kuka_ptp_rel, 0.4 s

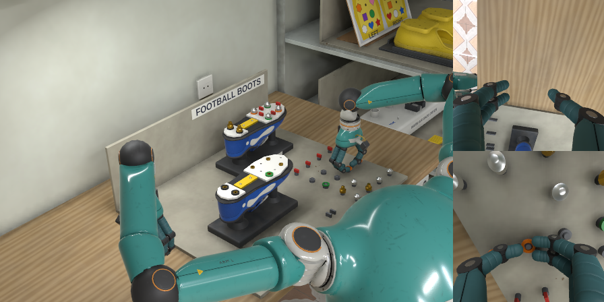R joints 138 79 -110 100 -72 75 132, 535 -281 21, 0 -1 -100, -2 100 -1, 12, tips 0 -16 130, 12 13 131, -12 12 131. L joints 141 122 -83 114 -68 112 49, 349 458 177, 0 -1 -100, 91 41 0, 62, tips 0 40 145, 12 -39 146, -12 -39 147. Torso joints 333. Base. Camera -741 850 1076, 76 -42 -50, -51 -86 -5

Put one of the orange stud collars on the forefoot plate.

R: PTP_REL {A1 1.07, A2 0.25, A3 0.61, A4 -0.15, A5 0.66, A6 1.56, A7 -0.06}
R: GRIP(0.0)
L: PTP_REL {A1 0.01, A2 0.05, A3 0.01, A4 0.02, A5 0.00, A6 0.01, A7 -0.02}
L: GRIP(62.8)
